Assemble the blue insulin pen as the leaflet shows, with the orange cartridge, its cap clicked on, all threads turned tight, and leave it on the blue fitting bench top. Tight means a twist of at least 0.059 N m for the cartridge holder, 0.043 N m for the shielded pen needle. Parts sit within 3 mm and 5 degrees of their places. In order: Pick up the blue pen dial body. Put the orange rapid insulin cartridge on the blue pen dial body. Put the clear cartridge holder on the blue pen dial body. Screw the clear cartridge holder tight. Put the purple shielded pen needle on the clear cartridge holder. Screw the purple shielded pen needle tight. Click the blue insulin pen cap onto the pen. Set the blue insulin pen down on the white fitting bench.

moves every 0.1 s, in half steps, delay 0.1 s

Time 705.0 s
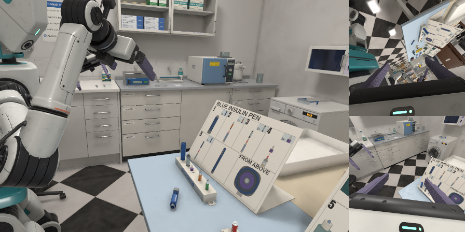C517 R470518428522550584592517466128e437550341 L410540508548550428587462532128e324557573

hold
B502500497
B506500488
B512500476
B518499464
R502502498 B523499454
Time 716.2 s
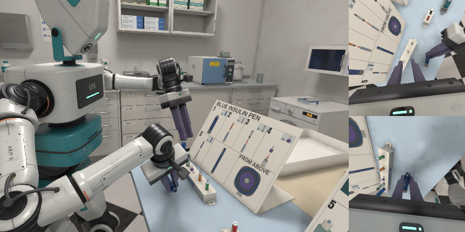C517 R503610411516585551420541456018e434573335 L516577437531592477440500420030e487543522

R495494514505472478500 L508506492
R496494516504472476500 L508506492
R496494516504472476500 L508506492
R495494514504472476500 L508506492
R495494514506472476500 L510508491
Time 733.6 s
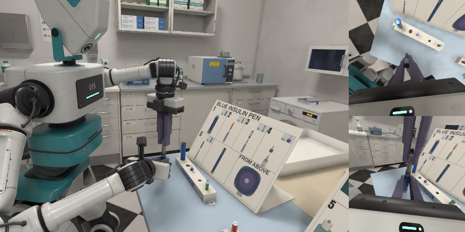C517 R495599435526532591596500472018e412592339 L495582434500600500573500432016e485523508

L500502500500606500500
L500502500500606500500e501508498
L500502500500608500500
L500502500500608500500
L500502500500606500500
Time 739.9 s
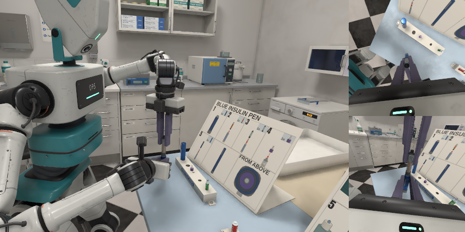C517 R495598435526532591596500472018e412592339 L495582434500600500587500451016e483514508

hold
L500500500500544500500
L500500500500590500500e504512501
L500500500500606502500
L500500500500606502500
L500500500500606500500e504514501
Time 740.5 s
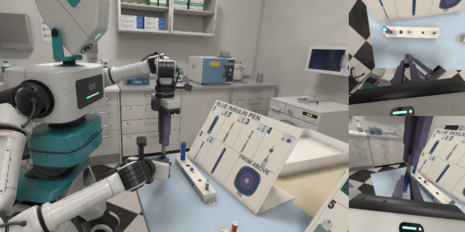C517 R495598435526532591596500472018e412592339 L495582434500600500540500408016e484516508

L500500500500606500500
L500500500500606500500
L500502500500606500500e502512501
L500500500500606500500
L500500500500606500500
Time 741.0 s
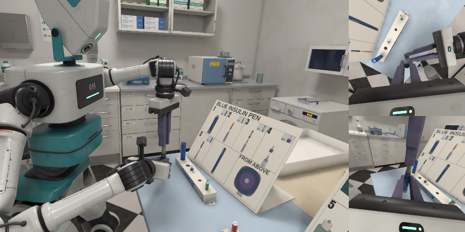C517 R495599435526532591596500472018e412592339 L495582434500600500443500418016e485521509

L500500500500608500500e502508500
L500500502502608500500
L500500502502606500500
L500500500500606500500
L500500500500606500500e501508498
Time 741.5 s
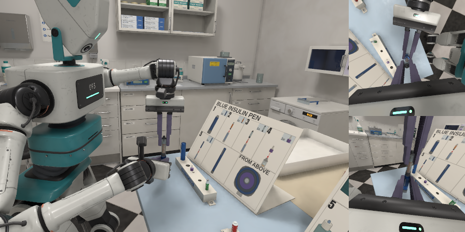C517 R495598435526532591596500472018e412592339 L495582434500600500400500505016e486524508

L500500500500606500500
L500500500500606500500
L500500500500606500500e501506496
L500500500500608500500
L500500500500608500500
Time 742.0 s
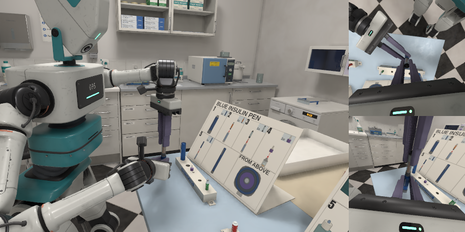C517 R495598435526532591596500472018e412592339 L495582434499600500452500588016e486527508

L500500502500606500500e500504502
L500500500500606500500
L500500500500606500500
L500500500500600500500
L500500500500572500500
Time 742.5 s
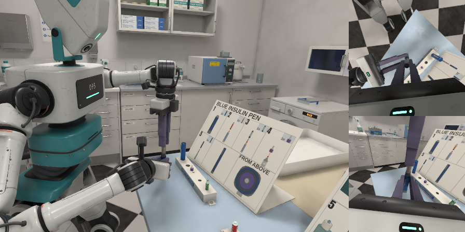C517 R495598435526532591596500472018e412592339 L495583434500600500549500587016e486529507

L500500500500542500510
L500500500500518500500
L500500500500506500500
Le499494504
hold
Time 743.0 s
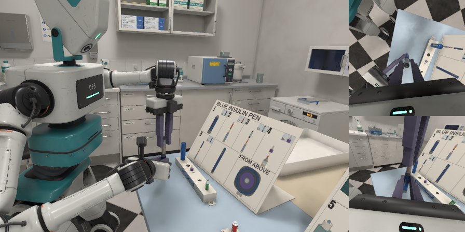C517 R495599435526532591596500472018e412592339 L495583434500600500572500569026e487530507

hold
hold
hold
L500500500500454500500
L500500500500408500500
L500500500500392500500e499488502
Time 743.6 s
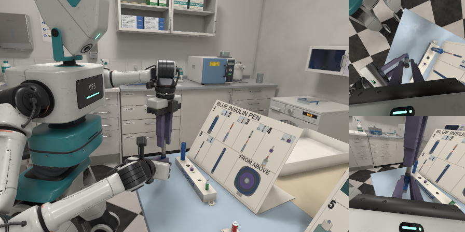C517 R495598435526532591596500472018e412592339 L495583434500600500553500585026e486529508

L500500500500390500500
L500500500502392500500
L500500500500392500500
L500500500500392500500e499490502
L500500500500392500500
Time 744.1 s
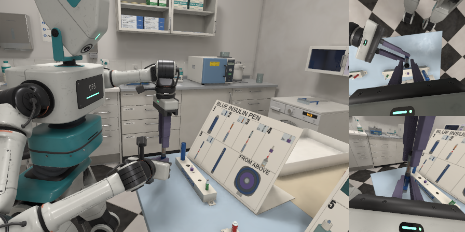C517 R495599435526532591596500472018e412592339 L495583434500600500454500589026e486527508

L500500500500392500500
L500500500500392500500
L500498500500390500500e498486500
L500498500500390500500
L500500500500392502500
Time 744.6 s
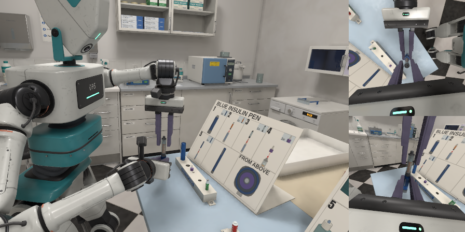C517 R495598435526532591596500472018e412592339 L495582434500600500400500505026e486525508

L500502500500392502500e498488499
L500500500500392500500
L500500500500392500500
L500500500500392500500e496484501
L500500500500392500500
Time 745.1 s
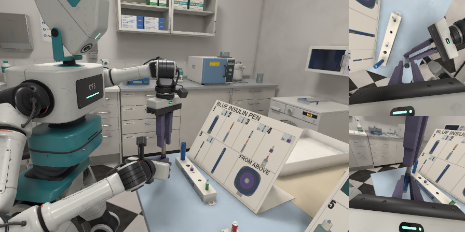C517 R495599435526532591596500472018e412592339 L495583434500600500445500417026e485522508

L498500500500392500500
L500500500500392500500
L500500500500392500500e496484501
L500500500500392500500
L500498500500392500500
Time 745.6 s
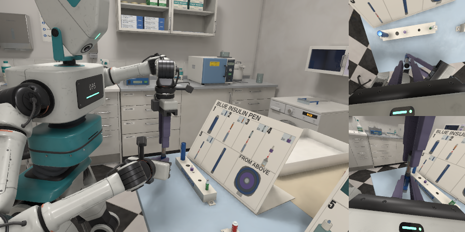C517 R495598435526532591596500472018e412592339 L495583434500600500543500410026e484518508

L500500500500398500486e494482501
L500500500498434500500
L500500500500476500500
L500500500500496500500
hold
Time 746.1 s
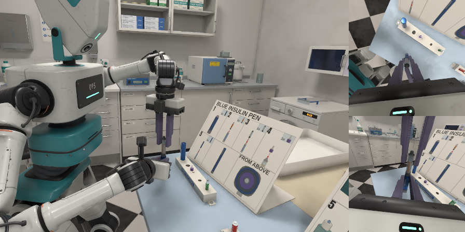C517 R495599435526532591596500472018e412591339 L495583434500600500587500451017e483514508

hold
hold
L500500500500500500495
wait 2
L500500500500544500500
L500500500500588500500
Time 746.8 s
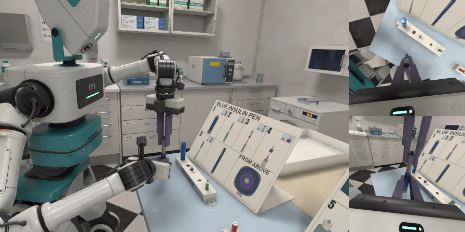C517 R495598435526532591596500472018e412591339 L495583434500600500587500451016e483514508

L500500500500604500500e504514499
L500500500500604500500
L500500500500604500500
L500500500500604502500
L500500500500604502500e502510500
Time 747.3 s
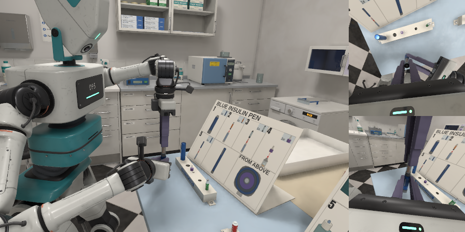C517 R495598435526532591596500472018e412592339 L495583434500600500513500401016e485519509

L500500500500604500500
L500500500500604500500
L500500500500604500500
L500500500500604500500e501506498
L500500500500604500500
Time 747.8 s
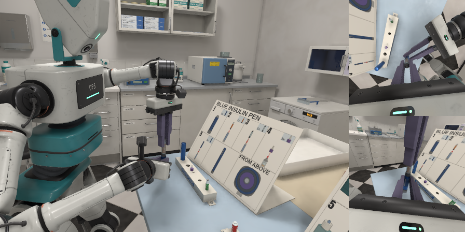C517 R495598435526532591596500472018e412592339 L495583434500600500424500435016e485523508

L500500500500604500500
L500500502500606500500
R500500500500498500500 L500500500500606500500e500504502
L500500500500604500500
L500500500500606500500
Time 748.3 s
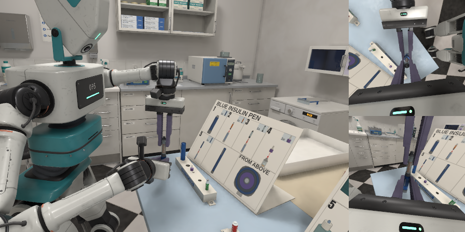C517 R495599435526532591596500472018e412592339 L495583434499600500404499529016e486525508

L500500500500600498500
L500500500500572500500
L498500500500540500510
L498500500500518500500
L500500500
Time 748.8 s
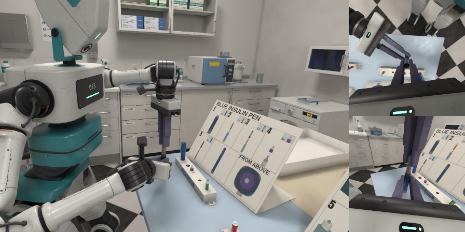C517 R495599435526532591596500473018e413592339 L495583434500600500450500586017e486528508

hold
hold
hold
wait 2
L500500500500454500500e499490502
L500496500500414500500
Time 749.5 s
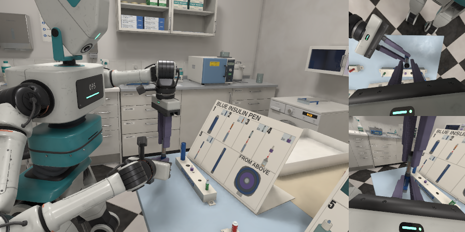C517 R495599435526532591596500473018e413592339 L495583434500600500452500588026e486528508

L500480500500424500500
L502460501500452500497
L512450505500464500500
L527454508500466500500
L553478515500466500500
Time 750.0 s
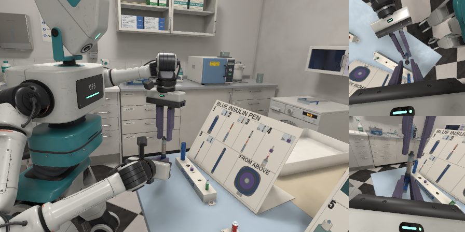C517 R495598435526532591596500473018e413592339 L496576435500600500411500546026e485522508

L571508521500466500500e500498506
R500500500 L570540524500466500500
L558560518500466500500
L549576514502466500500
L547582513501466498500
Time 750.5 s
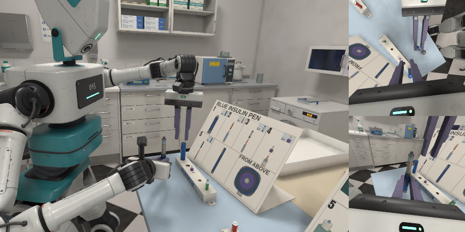C517 R495598435526532591596500473018e413592339 L512580440499600500401499514023e486524509

L542584512500466498500
L536580512500466498500
L523562509500466498500e502526501
L509542502500468498500e500512502
L502524500500480498500
